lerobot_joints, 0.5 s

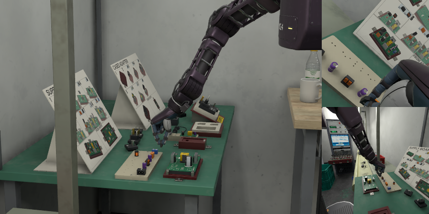R joints 37 69 -93 96 1 -39 106, 380 -369 84, -2 0 -100, 94 -33 -2, 0, tips 13 31 104, 14 45 106, 6 36 54, -8 33 49, -18 33 44. Torso joints 870. Base. Camera 642 1290 579, -15 -96 -22, -99 15 1
{"j1.pos": 36.8, "j2.pos": 68.6, "j3.pos": -92.7, "j4.pos": 95.5, "j5.pos": 0.7, "j6.pos": -38.6, "j7.pos": 106.1, "grip.pos": 0, "thumb_x.pos": 12.6, "thumb_y.pos": 31.2, "thumb_z.pos": 103.9, "index_x.pos": 13.7, "index_y.pos": 44.7, "index_z.pos": 105.5, "middle_x.pos": 5.6, "middle_y.pos": 36.4, "middle_z.pos": 53.8, "ring_x.pos": -8.1, "ring_y.pos": 33.2, "ring_z.pos": 48.7, "little_x.pos": -17.7, "little_y.pos": 33.3, "little_z.pos": 43.9, "t1.pos": 870.0, "forward.pos": 0.0, "left.pos": 0.0, "turn_left.pos": 0.0}

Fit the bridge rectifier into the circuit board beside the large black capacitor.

{"j1.pos": 30.9, "j2.pos": 59.9, "j3.pos": -95.4, "j4.pos": 105.3, "j5.pos": -6.9, "j6.pos": -57.1, "j7.pos": 113.8, "grip.pos": 0, "thumb_x.pos": 13.9, "thumb_y.pos": 41.8, "thumb_z.pos": 100.2, "index_x.pos": 15.6, "index_y.pos": 32.5, "index_z.pos": 100.6, "middle_x.pos": 5.5, "middle_y.pos": 37.5, "middle_z.pos": 52.9, "ring_x.pos": -8.1, "ring_y.pos": 34.6, "ring_z.pos": 47.4, "little_x.pos": -17.8, "little_y.pos": 34.4, "little_z.pos": 43.0, "t1.pos": 870.4, "forward.pos": 0.0, "left.pos": 0.0, "turn_left.pos": 0.0}
